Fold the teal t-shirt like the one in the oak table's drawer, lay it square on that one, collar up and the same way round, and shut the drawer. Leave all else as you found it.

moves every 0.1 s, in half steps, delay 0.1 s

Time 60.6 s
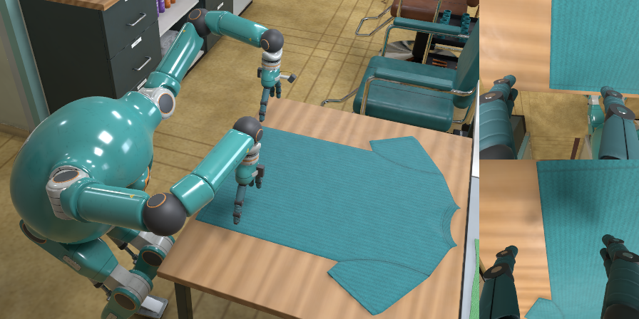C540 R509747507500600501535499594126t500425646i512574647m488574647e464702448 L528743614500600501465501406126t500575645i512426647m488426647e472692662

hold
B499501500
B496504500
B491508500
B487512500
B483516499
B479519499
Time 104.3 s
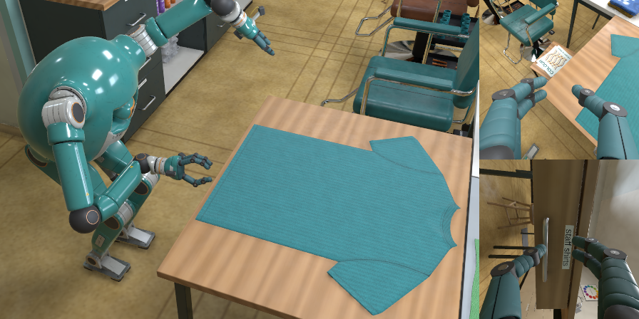C540 R479788584597493478496401514039t500471645i512528647m488528646e385793532 L528708649563575521532500405039t500529646i512473647m488473647e483687707

R542454540470472494500e531472481
R540448544465470491500e535468480
R539444549463466490500e534464478
R536438553460464486500e536460478
R529436557457464483500e536456480
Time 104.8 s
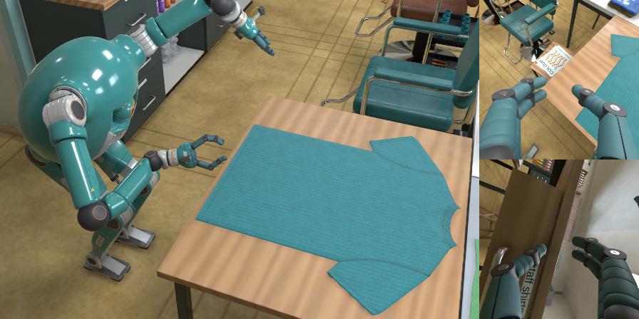C540 R491772599597481514477413544039t500471645i512528647m488528646e396783526 L528709649563575521532500405039t500529646i512473647m488473647e483687707

R522434561453464482500e536452480
R514432563450462478500e536448480
R504432563449462472500e536444480
R495432562446462469500e535440482
R485436561443460465500e531440483
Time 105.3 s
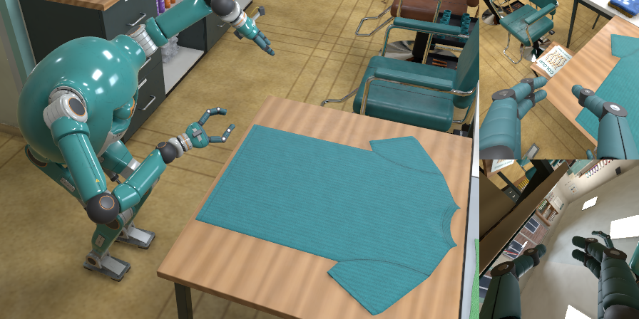C540 R493755616582477552445445563039t500471645i512528647m488528646e405772522 L528709649563575521532500405039t500529646i512473647m488473647e483687707

R472442559442460461500e527440482
R463450553442460458500e526438486
R455454547443460453500
R449466540442458449500
R446478532441458447500e519442494
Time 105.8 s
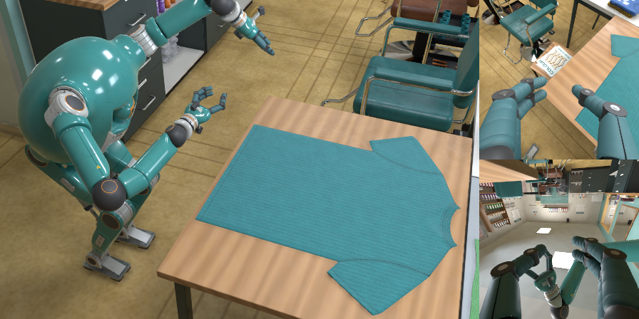C540 R482741631548489587413509549039t500471645i512528647m488528646e413755518 L528708649563575521532500405039t500529646i512473647m488473647e483687707

R442488523441458447500e520438498
R441496513443456445500e516440497
R443506500445454445500e515444501
R445514492446452448500e515446503
R449520483444452451500e516448507
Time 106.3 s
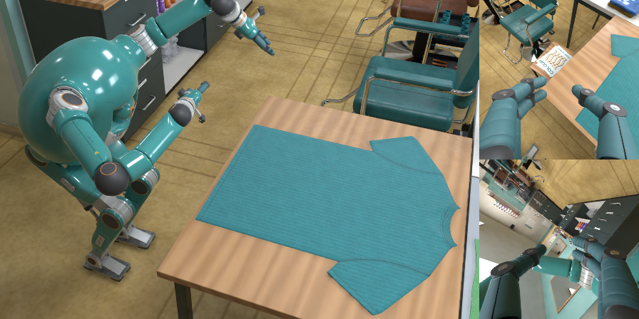C540 R466741634511525596426566491039t500471645i512528647m488528646e417739517 L528708649563575521532500405039t500529646i512473647m488473647e483687707

R453524473445452455500e514448507
R459524464448454458500e512446510
R468524456449456462500
R475520450450456466500
R480516447450460470500
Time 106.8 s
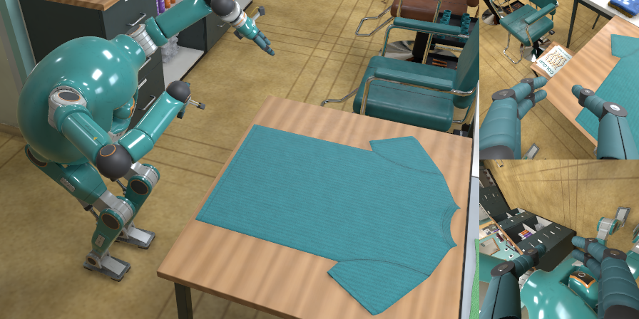C540 R454748624493569572473568432039t500471645i512528647m488528646e420724518 L528709649563575521532500405039t500529646i512473647m488473647e483687707

R486510444451464474500
R489504441453466480500
R494500444455470483500
R499496447460474484500
R501490449464476485500
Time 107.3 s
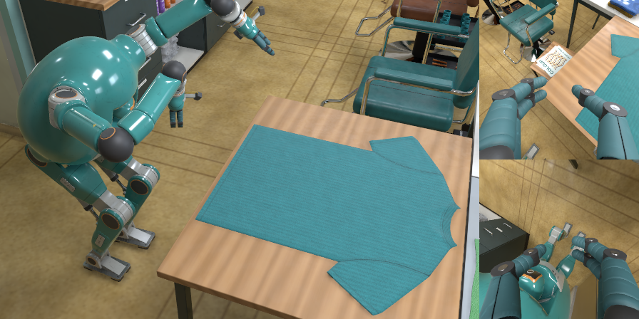C540 R452750606494595530514530406039t500471645i512528647m488528646e423711523 L528708649563575521532500405039t500529646i512473647m488473647e483687707

R500486453467480489500
R501486459472484492500
R501488467476488493500
R500488473480490494500
R500490482485494497500
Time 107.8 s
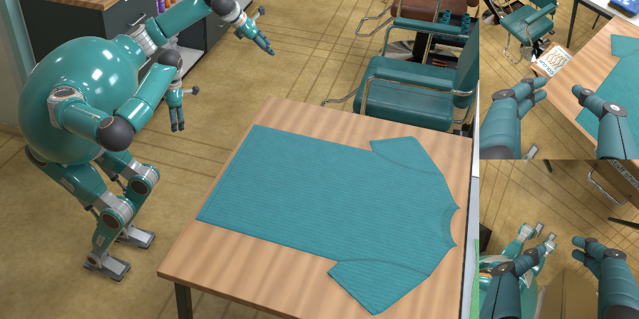C540 R452747594499600504530504405039t500471645i512528647m488528646e423705525 L528708649563575521532500405039t500529646i512473647m488473647e483687707

R501494487491496498500
R501498494496498499500
hold
hold
hold
B503502497
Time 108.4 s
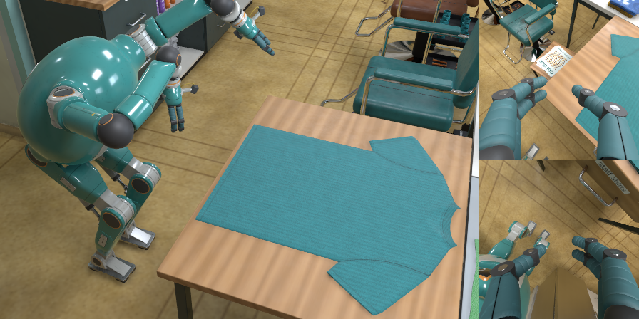C540 R452746592500600500532500405039t500471645i512528647m488528646e423704525 L528708649563575521532500405039t500529646i512473647m488473647e483687707

B507506491
L502502500 B512511484
R504500501 B518515478
B523519471
B527522465
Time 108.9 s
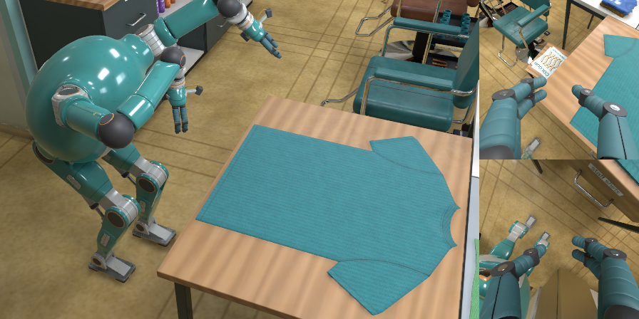C540 R457746591500600500527500404039t500471645i512528647m488528646e424704525 L535708643564574517526500404039t500529646i512473647m488473647e492687704

B531525460
B535528456
B538531452
B540533449
B542534447
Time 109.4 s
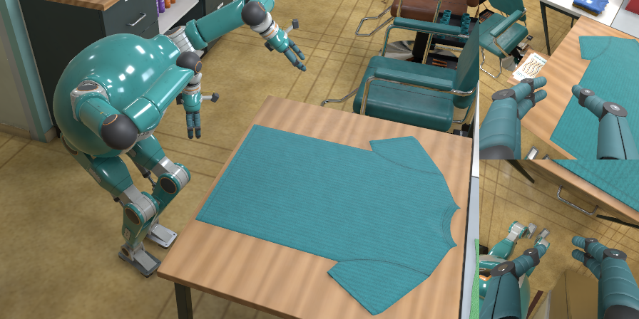C540 R469746583500600500510500401039t500471645i512528647m488528646e426704524 L555708622566575507510500400039t500529646i512473647m488473647e521687690

B543534445
B544534444
B544534445
B543534447
B540533449
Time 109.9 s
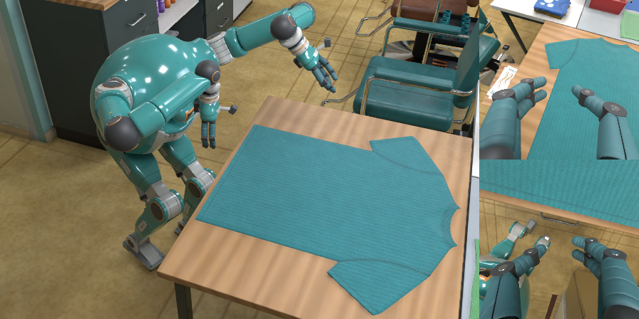C540 R485746569500600500487500401039t500471645i512528647m488528646e429704522 L577709587566575491487500401039t500529646i512473647m488473647e563687658

B538531451
B535528455
B532525460
B528522465
B523519470
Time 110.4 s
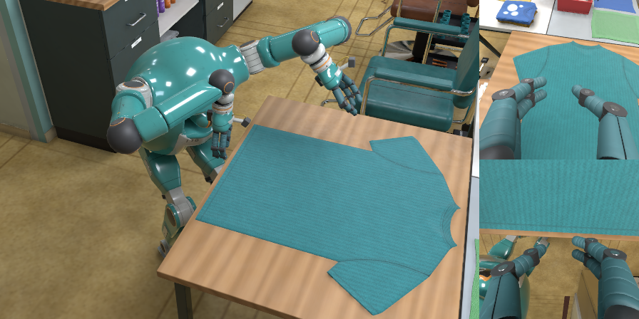C540 R493746557500600500471500404039t500471645i512528647m488528646e430704520 L588709559564575480471500404039t500529646i512473647m488473647e585687632

B518515476
B513511483
B507507490
hold
hold
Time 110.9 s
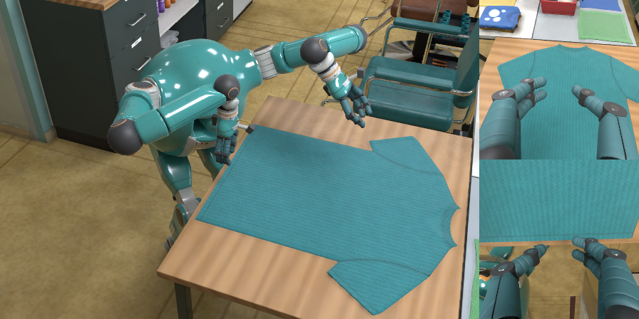C540 R496746553500600500465500406039t500471645i512528647m488528646e431704519 L590709550562575477465500406039t500529646i512473647m488473647e591687623

hold
hold
hold
hold
hold
R508504519t500504500i500496500m500496500 L518514515501500506500t500496500i500504500m500504500
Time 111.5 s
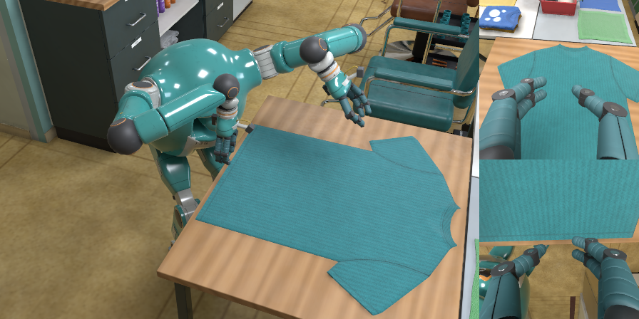C540 R495746553500600500465500406039t500471645i512528647m488528646e431704519 L590708550562575477465500406039t500529646i512473647m488473647e591687623

R516508537t500507499i500495499 L535528529505500511500t500493498i500506499m500506499
R523508548t500503500i500497500m500498500 L547536537505500515500t500497500i500503500m500503500
R524510552t500507498i500494498m500495499 L549540538506500517500t500492498i500506498m500506498
R525512556t500514495i500488497m500489497 L552542542506500517500t500501501i500500501m500500501
R527512559t500499501i500500501m500499501 L555544545508500517500i500499501m500499501
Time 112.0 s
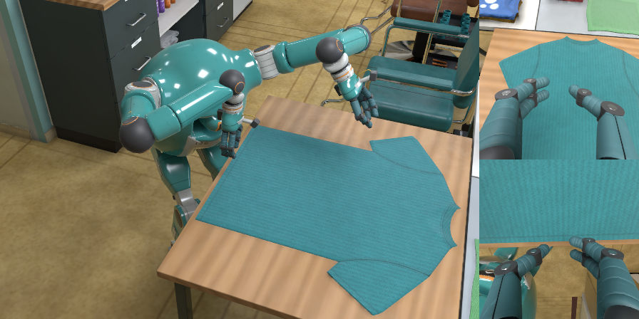C540 R500748563500600500465500406029t500477645i512523646m488524646e440703520 L598716557554582480465500406028t500523645i512478646m488478646e598692632

R528512561t500494502 L558548549508500519500i500498501m500498501
R528512563i500506502e558486522 L560550548507500521500
R529512565i500503500 L562550550507500521500
R529512567m500501500 L563550552509500521500
R529512567502500500500 L562552550509500521500e507516552
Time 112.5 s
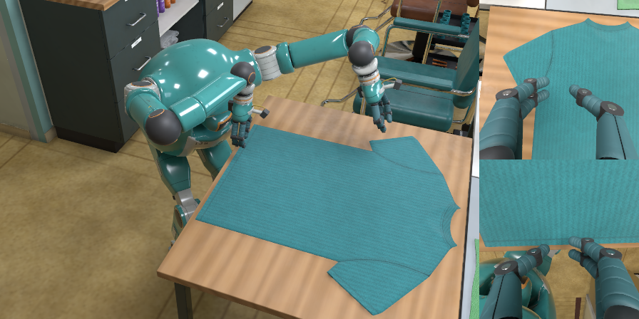C540 R508751582500600499465499406029t500476645i512523647m488522647e460700528 L616731572536592486465500406030t500524646i512477647m488477647e605701651

R531514565 L562552550509500521500
R531512565 L560550550507500521500
R529512565 L560552550506500519500
R526512564 L560550548508500519500
R525512560 L557546547508500519500
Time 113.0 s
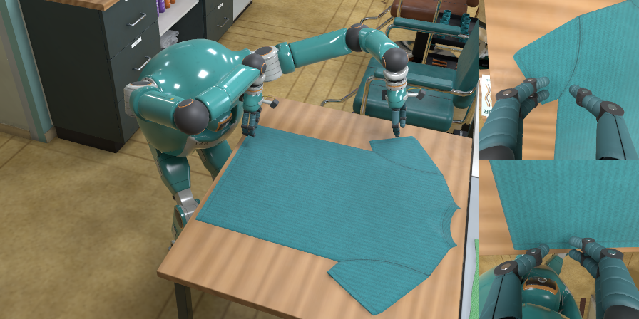C540 R516755600500600500465500406030t500476645i512523646m488523647e477699539 L632745586518598493465500406030t500524646i512477647m488477647e606706661

R526510554 L552544542506500517500
R524510552 L548542541505500515500
R521510549 L545538537505500513500
R519508541 L537532531505500511500
R511504524 L522518518504500507500
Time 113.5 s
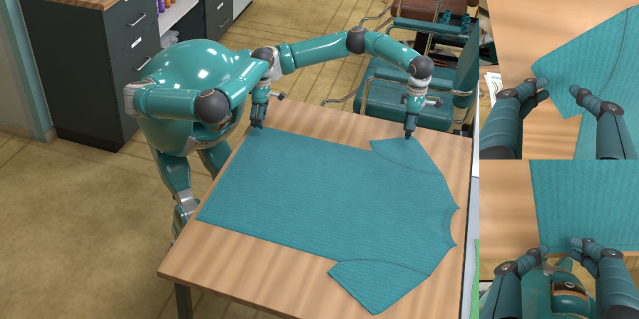C540 R523758615500600500465500406030t500476645i512523646m488523647e488699550 L645757597502600499465499406030t500524646i512477647m488477647e607709661

hold
hold
hold
R498508498 L500508500
R495518497e499504496 L502518500
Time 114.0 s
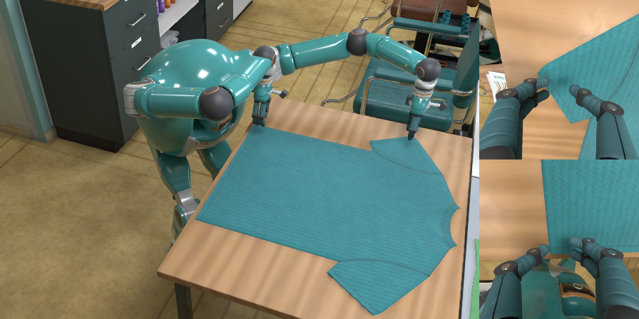C540 R524758617500600500465500406030t500476645i512523646m488523647e488700550 L647758599500600500465500406030t500524646i512477647m488477647e607709661

R495524497e499506494 L502524500
R495524497e498508492 L500524498
R495522497 L500524500
R495520497 L500520500500498500500
L500512500
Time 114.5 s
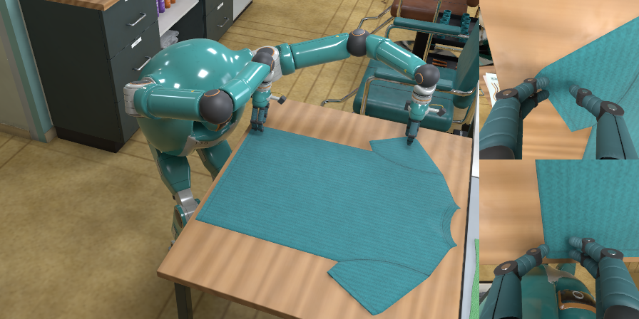C540 R522764616500600500465500406030t500476645i512523646m488523647e488702549 L647765599500600500465500406030t500524646i512477647m488477647e608710661

R498504498
hold
R500500500
hold
R500502500 L500502500
R500504500 L500506500
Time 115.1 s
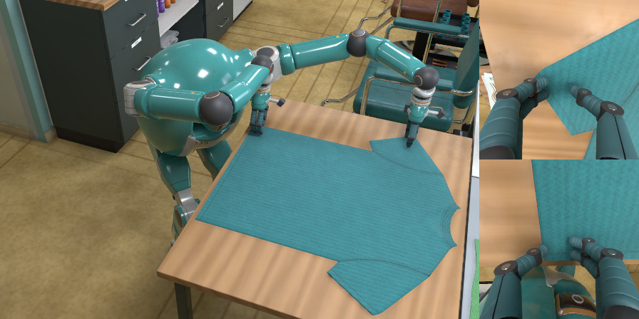C540 R522766615500600500465500406030t500476645i512523646m488523647e488702549 L647765599500600500466500406030t500524646i512477647m488477647e608710661

R500506500 L500508500
R500506500 L500506500
R500506500 L500506500
R500506500 L500508500
hold
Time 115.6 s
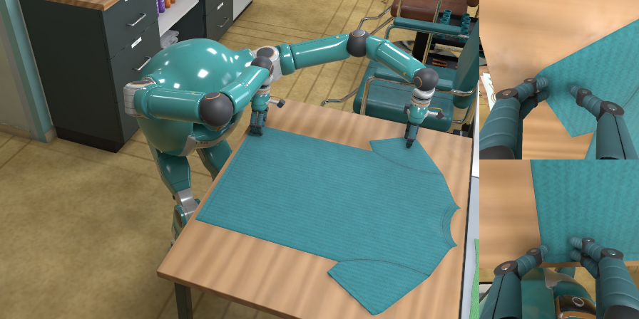C540 R522767615500600500465500406030t500476645i512523646m488523646e488703549 L647767599500600500466500406030t500524646i512477647m488477647e608711661

R500506502m500501500
hold
hold
Ri500500501
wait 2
R500504498t500504500i500495500m500496500 L500506500t500495500i500505500m500505500
R499506496 L500506498
R499506494t500504500i500495500 L499506494t500495500i500505500m500505500
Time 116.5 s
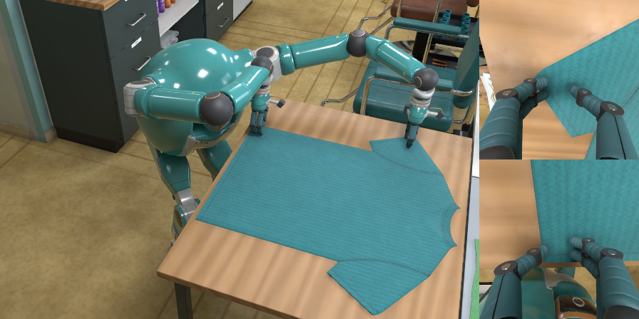C540 R522767615500600499465500406029t500477645i512522647m488523646e488703549 L647767599500600500466500406029t500524646i512478647m488478647e608711661

R499504494t500504500i500496500m500496500 L499508494t500495500i500505500m500505500
R499506494t500504500i500496500 L499506494t500495500i500505500m500505500
R499506494t500504500i500496500m500497501 L499506494t500495500i500505500m500505500
R499504494t500504500i500496501m500497501 L499508496t500495500i500505500m500505500
R499506494t500504500m500497501 L499508496t500495500i500505500m500505500
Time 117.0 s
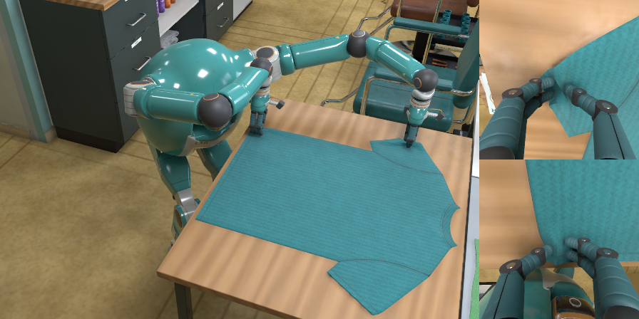C540 R521767614500600500465500406016t500483645i512516646m488516646e487703547 L647767597500600500466500406014t500516645i512485647m488485646e608711660

R499506494t500504500i500496500m500497500 L499506496t500495500i500505500m500505500
R499506494t500505500i500496500m500496500 L499508496502500500500t500495500i500505500m500505500
R499506494i500496500 L499508494t500495500i500505500m500505500
R499506494t500505500i500496501m500497501 L499506494t500495500i500505500m500505500
R499506496t500505500i500496501m500497501 Lt500495500i500505500m500505500
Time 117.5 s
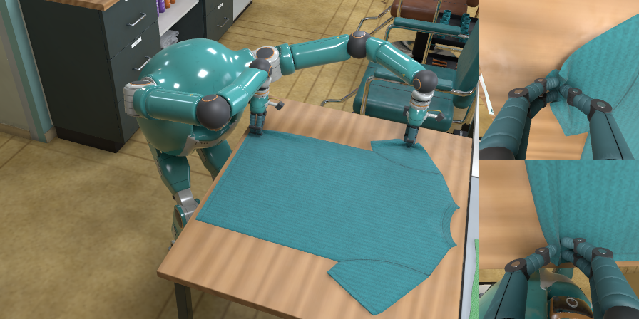C540 R521767612501600500465500406004t500489645i512510646m488511646e486703546 L646767595500600500466500406000t500509645i512492647m488492646e608711659

Rt500505500i500496501m500497501 L500508498t500495500i500506500m500505500
Rt500506500i500495500m500496500 Lt500499499i500507499m500506499
R500506498500500502500t500501499i500494500m500495500 Lt500493497i500507497m500506497
Ri500499500m500494500 L502508500t500482491i500514493m500514493
Ri500499499m500494499 Lt500473484i500521488m500520489
